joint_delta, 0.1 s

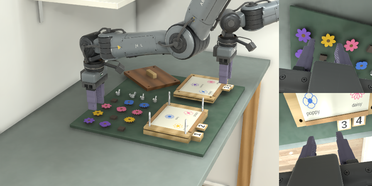R joints -39 19 -24 124 4 -82 25, 167 -172 100, -1 0 -100, 1 -100 0, 44. L joints 20 -4 -12 61 -2 -81 17, 526 132 62, 0 0 -100, 5 -100 0, 44. Torso joints 741. Base. Camera -207 1351 737, 39 -83 -41, -91 -42 -1

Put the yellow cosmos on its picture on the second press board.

R452430611512459512415500 L519492493427506553504500 B500500500
